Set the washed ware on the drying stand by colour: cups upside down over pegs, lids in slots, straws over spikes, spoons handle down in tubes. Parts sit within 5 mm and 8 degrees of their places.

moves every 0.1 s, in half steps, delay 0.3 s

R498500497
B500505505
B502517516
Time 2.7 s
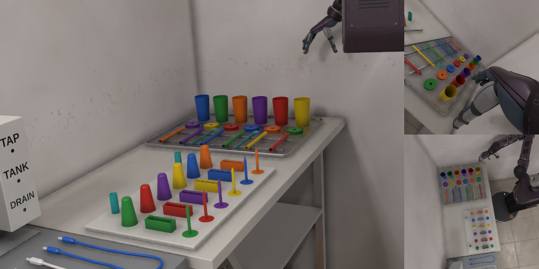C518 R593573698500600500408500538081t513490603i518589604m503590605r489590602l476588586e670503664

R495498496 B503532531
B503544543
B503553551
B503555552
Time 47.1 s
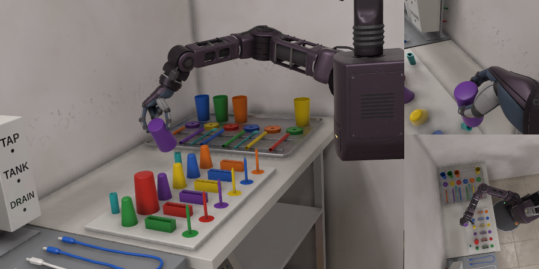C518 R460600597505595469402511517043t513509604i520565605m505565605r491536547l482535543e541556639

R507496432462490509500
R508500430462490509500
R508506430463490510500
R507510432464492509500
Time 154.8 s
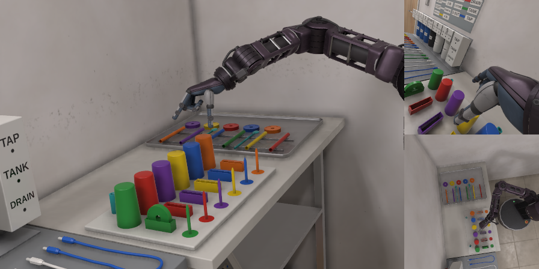C518 R487588565469591472405470508054t513494605i513585605m505537562r491534556l482532550e575550618

B502497500
B507488500
B515476500
B522464500
B527456500
B529451500
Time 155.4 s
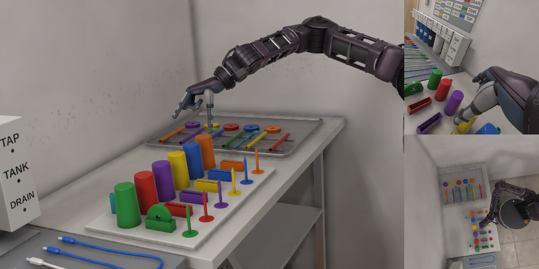C518 R486587566468591472405470508054t513494605i513585605m505537562r491534556l482532550e574550620

B530450500
B530451500
B527456499
B521465499
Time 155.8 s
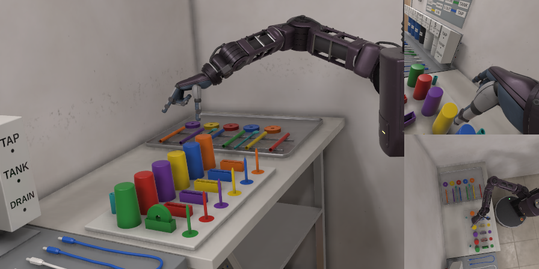C518 R477588587469591471405470509054t513494605i513585605m505537562r491534556l482532550e566550640

B515476500
B507489500
hold
hold
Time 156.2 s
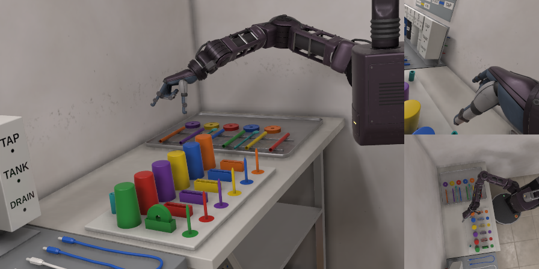C518 R468588609469591471405470509054t513494605i513585605m505537562r491534556l482532550e557550661

hold
hold
hold
hold
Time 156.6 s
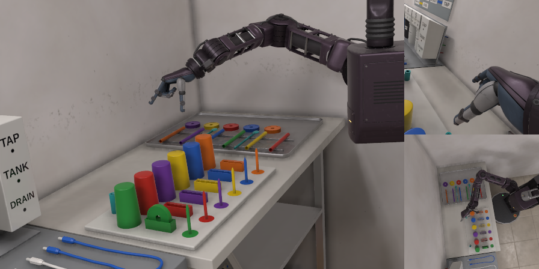C518 R468587610469591472405470508054t513494605i513585605m505537562r491534556l482532550e556550663

hold
R502500496
R502512499e501514502
R502530499e501530502
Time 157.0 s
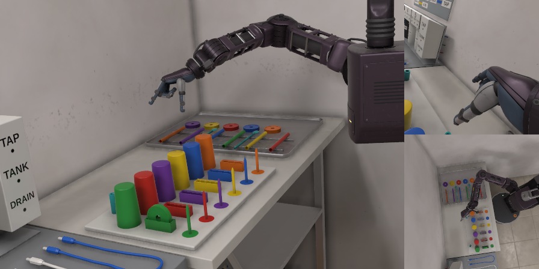C518 R467588611469591472405470509054t513494605i513585605m505537562r491534556l482532550e556550664

R502544499e501544502
R500548497e500548500
R500540497e502544499
R500524497e502528499
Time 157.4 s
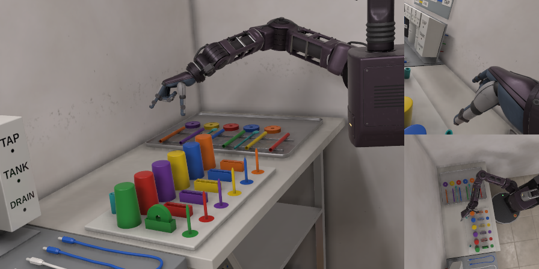C518 R467592611469591472405470509054t513494605i513585605m505537562r491534556l482532550e556553664

Re501514502
R503500498
hold
hold
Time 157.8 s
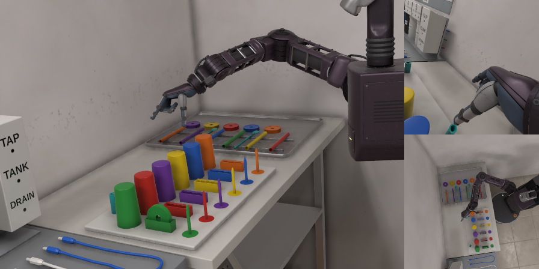C518 R467599611469591472405470509054t513494605i513585605m505537562r491534556l482532550e556561663

hold
R509498516506494501500t500502500i500497500
R520498537511490502500t500504501i500496501r500500499
R534498562517484502500t500502500i500498500r501500500
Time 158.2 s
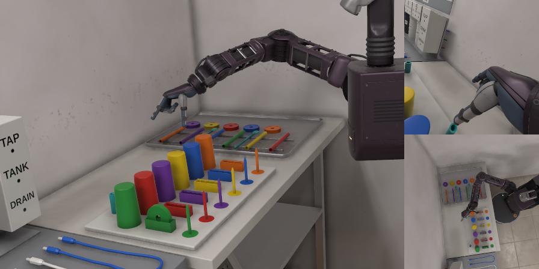C518 R467599611469591472405470509054t513494605i513585605m505537562r491534556l482532550e556561664

R542500576522478503500t500503500i500497500
R546502588527476503500t500500499i500501499e569502539
R549508593530476503500t500502500i500497500r499500500
R550512595532476503500t499498500i499502500r499500500
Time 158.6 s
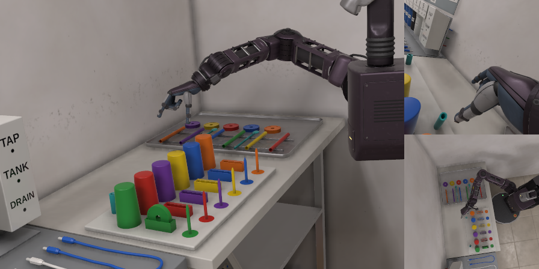C518 R472599620470592477405468498049t513497605i513581606m505537562r492534555l482532550e561562668

R549518593534476502500
R549524593534478502500i500502500
R548530591534478502500
R548532591535480504500
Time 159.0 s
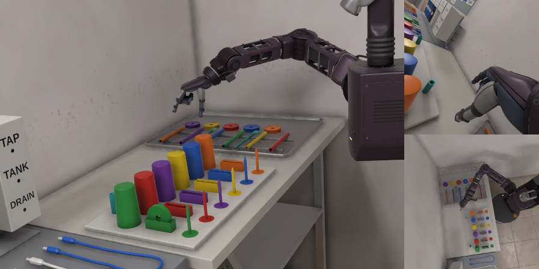C518 R482602642470595493409469474050t513497605i512582606m505537562r491534556l482532550e578565677

R548532591535482504500
R548530591536484505500
R549532593536484505500
R550534590538486507500
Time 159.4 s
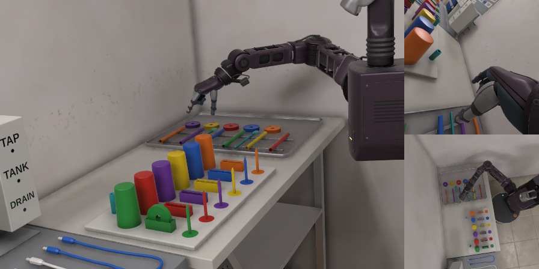C518 R492608661467594510414475455050t512496605i513582606m505537562r491534556l482532550e590573681

R548536589536486508500
R546540585537486510500
R545542584537488510500
R545548584536488511500
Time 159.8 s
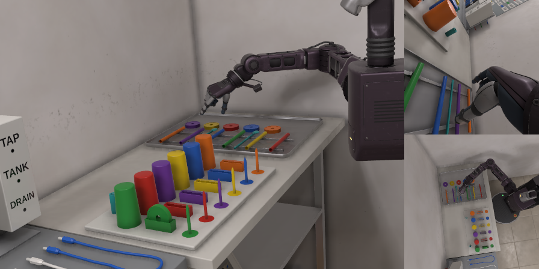C518 R501614680460587529421483442050t512496605i513582606m505537562r491534556l482532550e602580683

R542548581534488512500
R539550573534490512500e535524494
R536546565531492512500
R528536551524492509500
